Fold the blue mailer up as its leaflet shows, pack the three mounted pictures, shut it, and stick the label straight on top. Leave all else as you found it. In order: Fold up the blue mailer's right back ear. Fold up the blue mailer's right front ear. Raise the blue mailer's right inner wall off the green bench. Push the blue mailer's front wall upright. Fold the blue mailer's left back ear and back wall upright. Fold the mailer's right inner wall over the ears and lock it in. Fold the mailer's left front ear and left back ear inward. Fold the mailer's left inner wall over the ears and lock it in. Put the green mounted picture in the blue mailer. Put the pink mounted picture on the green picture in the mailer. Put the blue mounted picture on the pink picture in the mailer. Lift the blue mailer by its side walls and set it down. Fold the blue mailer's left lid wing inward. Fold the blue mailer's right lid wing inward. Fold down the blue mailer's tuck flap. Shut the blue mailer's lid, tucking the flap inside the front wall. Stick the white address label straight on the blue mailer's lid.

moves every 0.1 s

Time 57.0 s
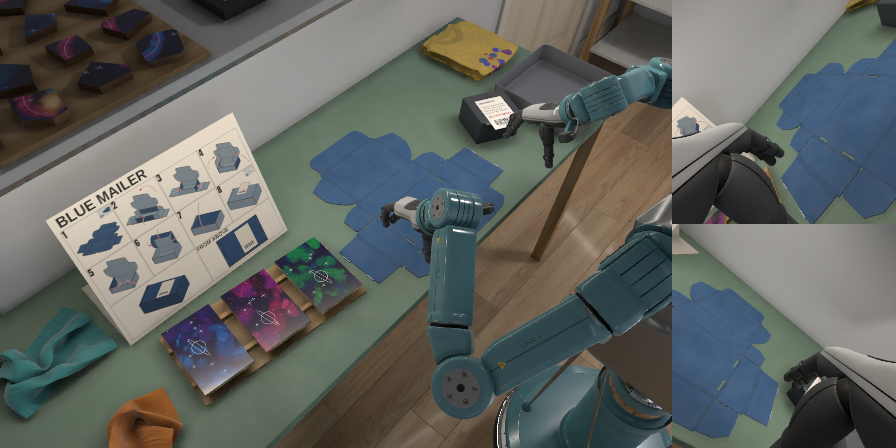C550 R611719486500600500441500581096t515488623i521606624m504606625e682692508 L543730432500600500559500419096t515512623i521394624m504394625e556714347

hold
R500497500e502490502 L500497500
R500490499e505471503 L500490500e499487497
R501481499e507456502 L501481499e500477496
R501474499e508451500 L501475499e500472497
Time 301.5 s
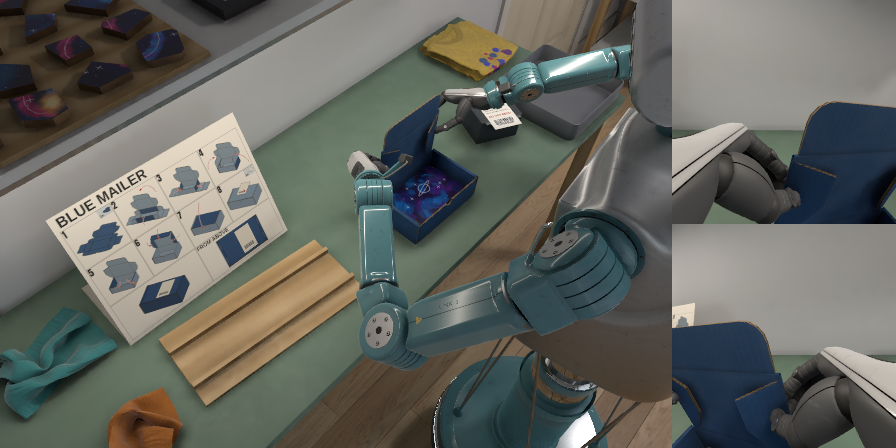C550 R565729511443562446430498571000t516544619i520559622m504561622e680684520 L532729481553562558574500433000t514460623i519448624m505446624e530707364

R495500495t502513495i500486495m500493499
R494500495t502515494i500486496m500494499
R494500495t503516493m500494499
R494500495t503517492i500485495m500494498
R494500494t503518492m501493498
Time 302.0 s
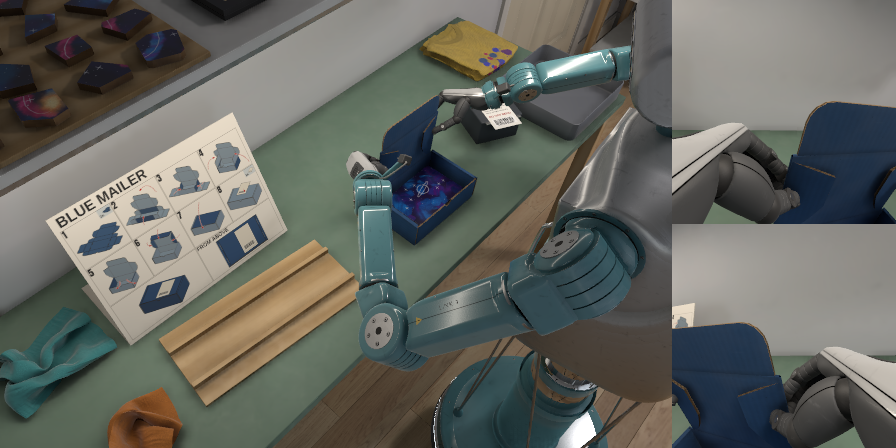C550 R563729511443562446430498572000t515544620i521557623m504558623e679685520 L531729480553562558574500433000t513460623i519447624m505446624e530707363

Ri499485494
hold
R496500494
hold
hold
hold
Rm500493497
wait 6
R500501501t502511496i500491497m500495498 L502500500501503500500t503483493i501511495m500505498
R504501507t500502500i500498500m500499500 L499500497501505501500t500497499i500502499m500501499
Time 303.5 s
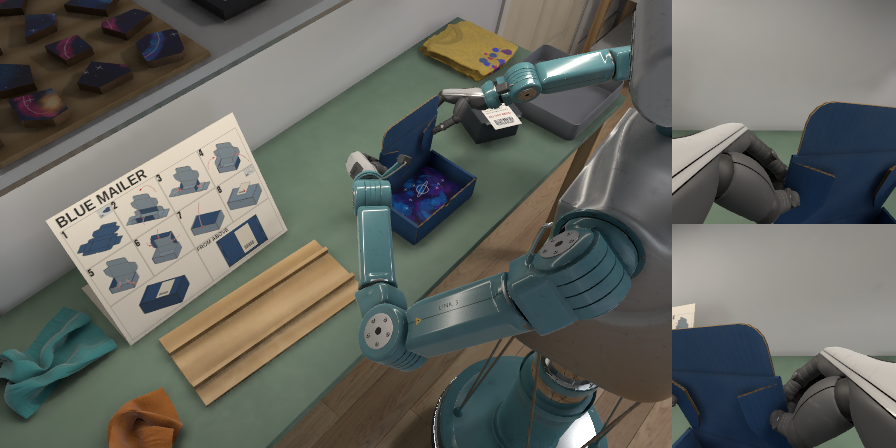C550 R563728511443562446430498571000t515543621i520557623m505558624e679685520 L531729480554562558573500432000t513460623i520447624m505446624e529706363

R506501508t500499500i500501500m500501500 L497500495501504501500t500501500i499499500m500499500
R508501507t499499499i500502499m500502499 L496501492t499501500i499499500m500498500
R508501506500500499500t499500499m500502500 L494500492t499501500i500499500m500498500
R506500506t500499499i500502500m500503500 L495500493t500501499i500499499m500498499
R505500506t500489501i500509501m500508501 L494500494t500507500i500493500m500493501
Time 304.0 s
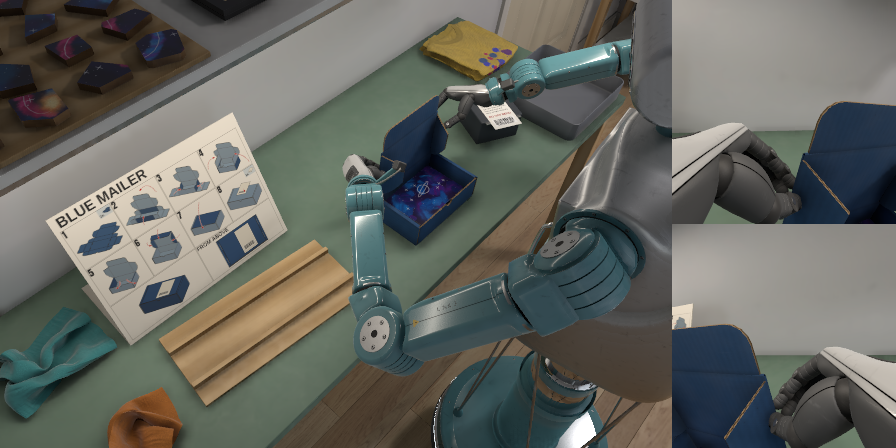C550 R567729514444562445429498571005t514541621i520560623m505561624e681681521 L529728477555562556571502429005t513463624i519444624m505443624e528704360

R506499507t500487503i501510502 L494500494t501510500i501488500m500491501
R508493509t500488503i501506501m500506501 L492494492i501491501m499492501
R511489511t501492502 L489488489t502505501i502495501e492488489
R513486512 L487486487m499498501
R512485511500500499500 L489483487500500501500
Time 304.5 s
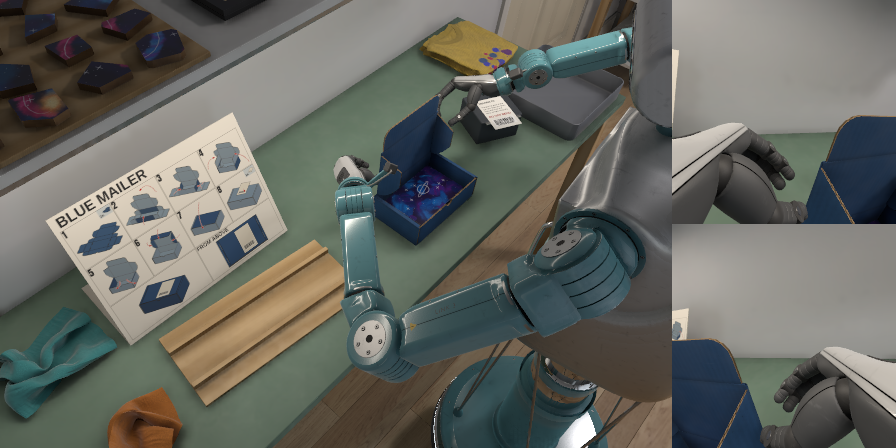C550 R572725520443562445429498571028t515526624i520569625m505568625e684673522 L524725472555562556571502429026t515474624i521433625m504434625e525700355

R504481507498499491500e500483504 L498472491497500503500m500499500
R495477504496498483500t500499500 L507459496494500506500
R492475502496497479500 L510454498493500509500
R492475502496497478500 L511453498494500509500
R491474502496498477500 L512452498494500508500
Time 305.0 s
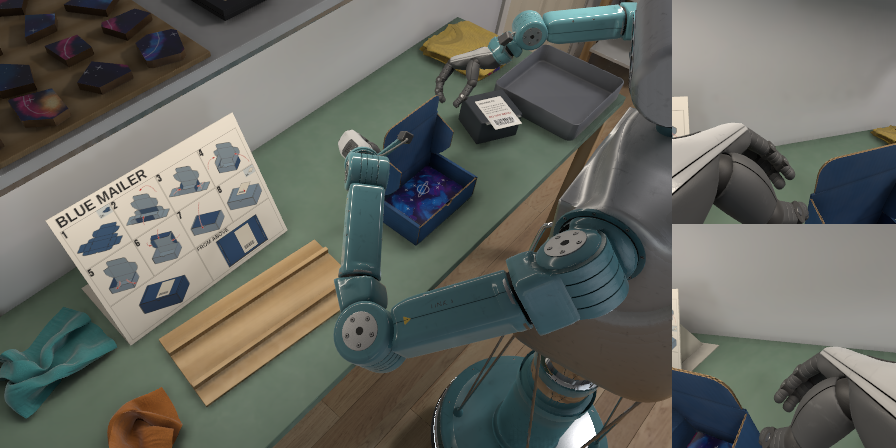C550 R571713522465571439430523568029t515525624i521569625m505569625e678666525 L526704469547572551571504429026t515474625i521433625m504433625e519692356

R492477501497498479500 L512456501493500508500
R495486501498498487500 L513476515
R499495501 L515497530498500502500e501497535
L516508537e506502537
L515508535e508503534
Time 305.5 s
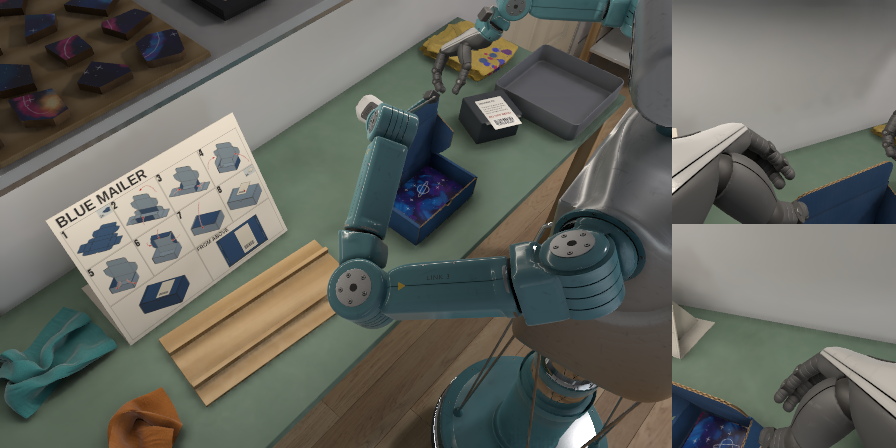C550 R570707522481574436435539565029t515525624i521569625m505569625e668663527 L533695479541579546571505429026t515474625i521433625m504433625e518686372

L510506522
R500501499
hold
hold
hold
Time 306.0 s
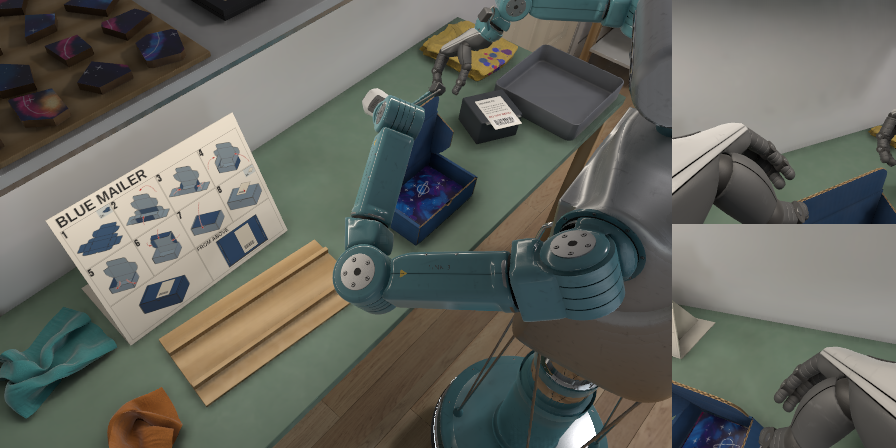C550 R570707522481574436435539565029t515525624i521569625m505569625e668663527 L536696484541579546571505429026t515474625i521433625m504433625e519687378

Le495491497
Le490481495
Le489477495
L500500500t500498500i500501500e490477495
L504506503500499499500t500494500i500505500m500505500e496487501
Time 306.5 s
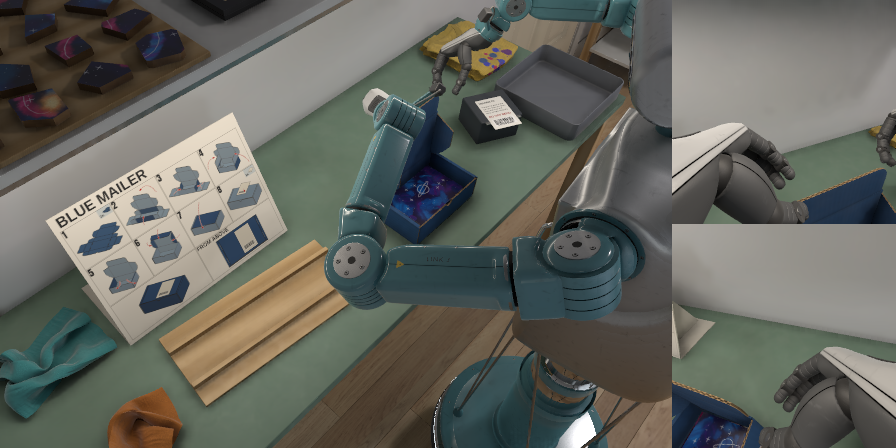C550 R570707522481574436435539565029t515525624i521569625m505569625e668663527 L536696484541579546571505429026t515474625i521433625m504433625e515678376

L510516507499498499500i500505500e503502507
L512520509499498499500t500495500i500506500m500505500e506510511
L510518509t500495500i500506500m500505500e505509508
L506511506t500495500i500506500m500505500e504506506
Lt500495500i500506500m500505500
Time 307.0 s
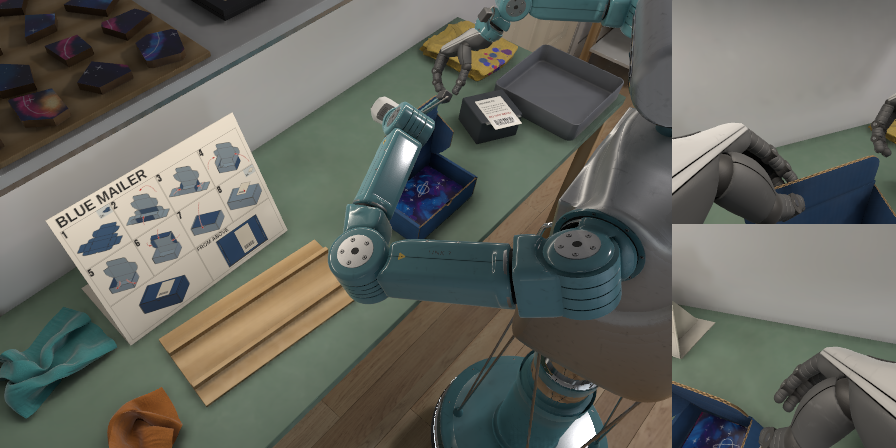C550 R570707522481574436435539565029t515525624i521569625m505569625e668663527 L541704488541579546572503431009t515465625i521442626m504441625e517681380

Lt500495500i500506500m500505500
L500500500t500495500i500507500m500505500
Lt500495500m500505500
Lt500497499i500503499m500500499
Lt501484494i499510496m500503498
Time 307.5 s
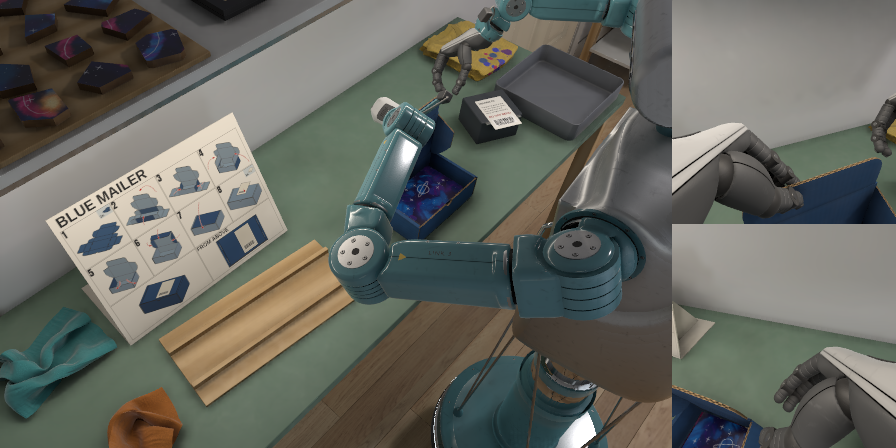C550 R570707522481574436435539565029t515525624i521569625m505569625e668663527 L541704488540579547572503431000t515462625i522447626m504446626e517681380

Lt503473488i498517492m500507496
Lt504468483i497522488m501510495
Lt504469484
L502500498505500505500t504468484i497523489m501510495
L506501495513500514500
L507502493518500520500
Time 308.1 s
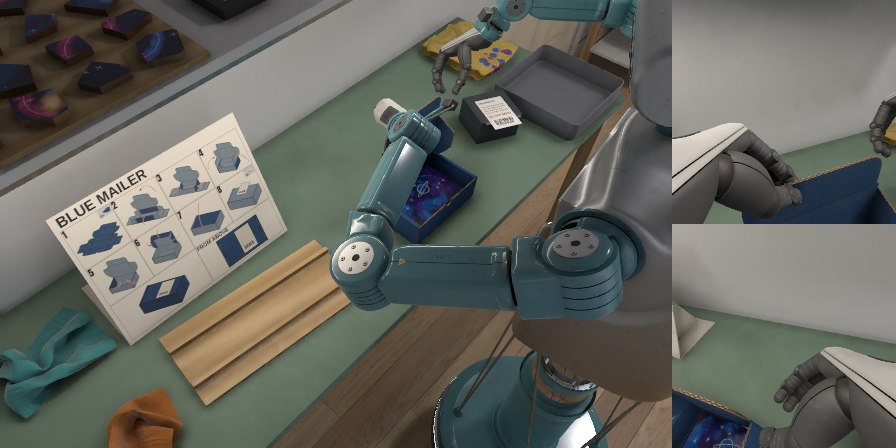C550 R570707522481574436435539565029t515525624i521569625m505569625e668663527 L542705488533578553572516432000t516459624i522447626m505447625e518685377

L507503493519501520500
L505504496517501518500
L501505499514500515500t502470484i497525487
L499506501512500513500e512520492
L499508502510500511500
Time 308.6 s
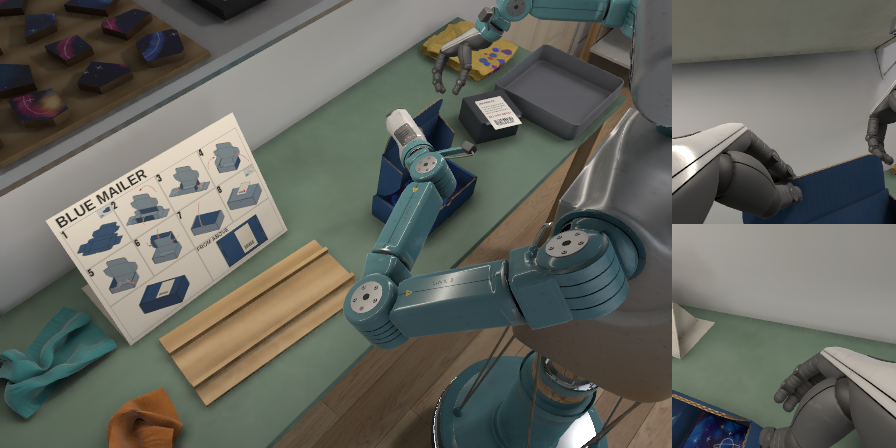C550 R570707522481574436435539565029t515525624i521569625m505569625e668663527 L543705486511565575560555442000t517457624i522445627m505448625e524698369

L498510502509500510500
L498512503509500510500t501472486i497528486
L498515502510499511500
L499518502510499512500
R491501494 L500521501511499513500e527526493
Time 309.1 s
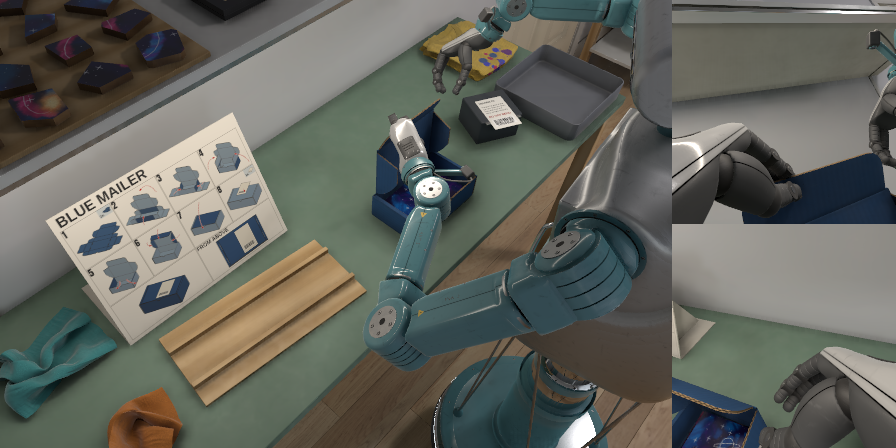C550 R570707522481574436435539565029t515525624i521569625m505569625e668663527 L542707487500551586547576456000t518456623i522444627m505446625e533710365

R478502484500499499500 L501523499512499514500t501472485i497527487e527523494
R468502477 L502524498512500514500e520516497
R466502474500499500500 L503523497512500514500e510508501
R471503476 L504521497512500514500e502502506
R479506481 L505520496512500515500t503472485i497525489m499513494
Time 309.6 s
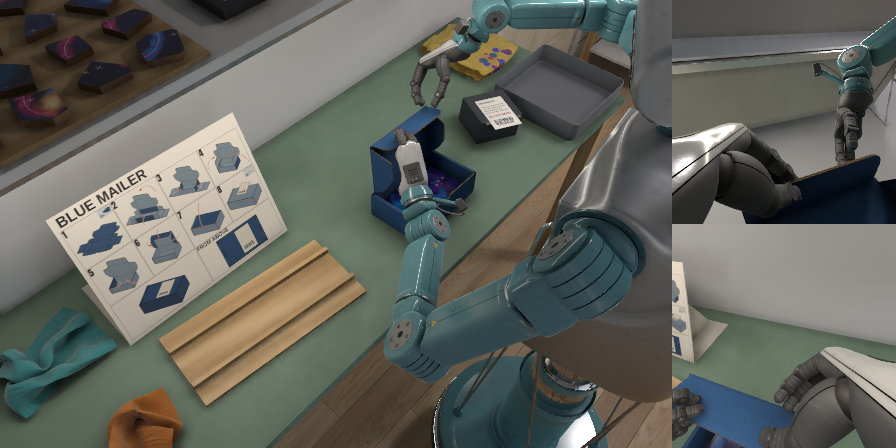C550 R556708511482574436434539564029t515525624i521569625m505569625e654665527 L543715486488526596525594477000t516457624i522445626m505444626e541716365

R484509484 L505517496511501513500
R486510485 L504515497509501511500
R489507488e489500498 L502512498506500507500t505469484i498522489m501513493
hold
hold
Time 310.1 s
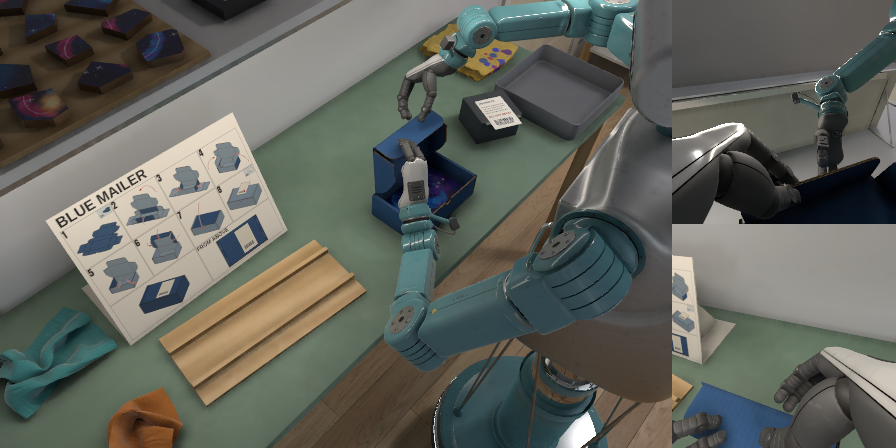C550 R549711504482575436434539564029t515525624i521569625m505569625e648666526 L545718484486508599508599493000t514458624i521447626m503444625e541716370

hold
Lt507468483
R498505499
R496514496
R497517495
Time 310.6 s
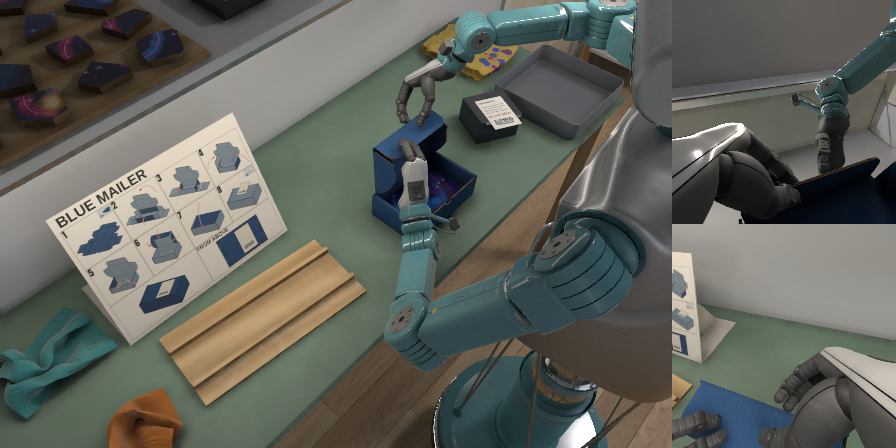C550 R549715503482574436434539564029t515525624i521569625m505569625e647667526 L545718484486508599508599493000t514458624i521447626m502444625e541716370

R499512497499501499500
R500508499
R501506499499500499500
R501506499
Lt508468483i499520491m502514493
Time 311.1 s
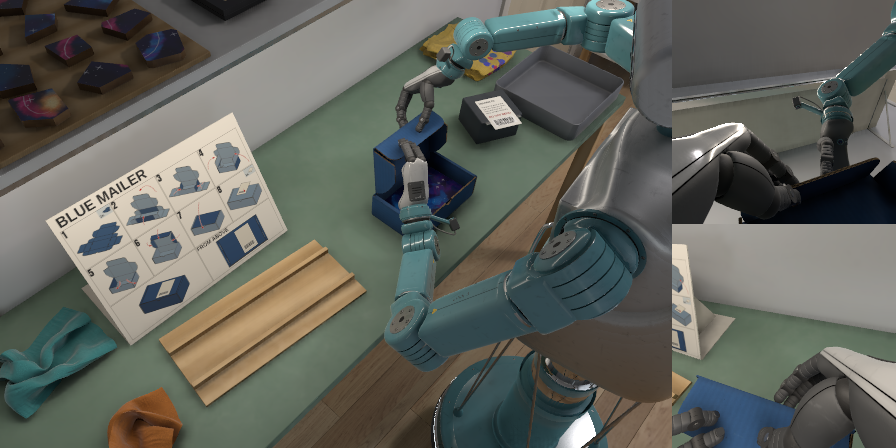C550 R549718502482574435435541564030t517523624i521569625m505569625e647669526 L545719484486508599508599493000t514458624i521447626m502444625e541716370

R500504499t498501500
hold
Rt497501500
L499500500500500500500
Rt496502500
hold
Ri501501501m500501501
Rt496504500 L500500500500500500500
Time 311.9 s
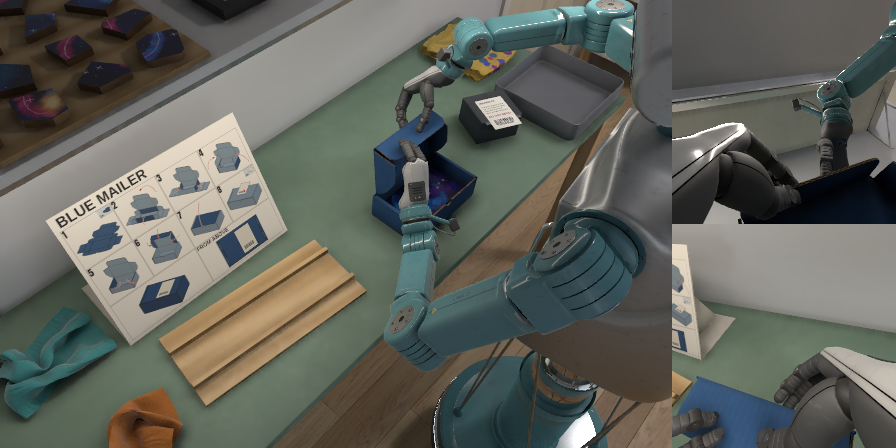C550 R549718502482573434435541564031t516523625i521569625m505569625e647669526 L546718484486507599507600493000t514459624i519447626m502444625e541716370

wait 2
Rt496506499
Lt509467482i500518491
Lt505482493i500510496m502507497
Rt496507499 Lt499500500i499500500m500500501
Rt496507498 L499501501t500501500i499499500m500499500
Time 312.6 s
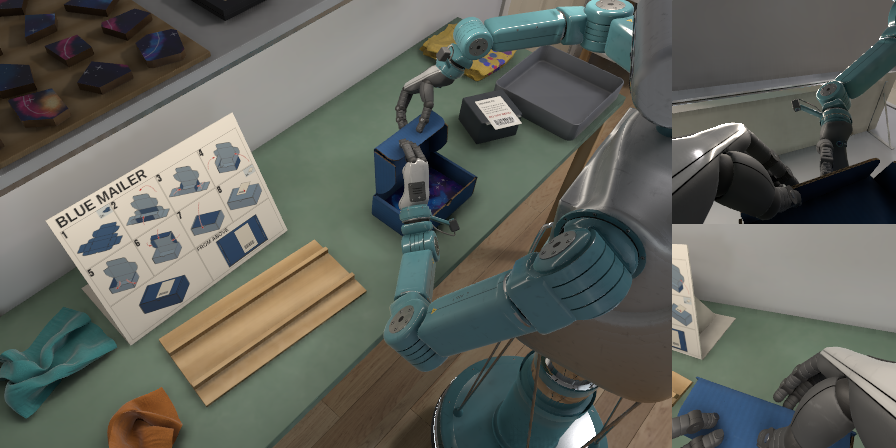C550 R549718502482573434435541564032t515523625i521570626m505570626e647669526 L546718484486507599506600494000t514460625i519447626m502445625e541716369

Rt496507498 Lt500501500i500498500m499498500
Lt501500499i500497500m499497500
Lt501501499i500497500m499497500
Lt501507499i500491500m501492500
Lt501507499i501493500m502495500
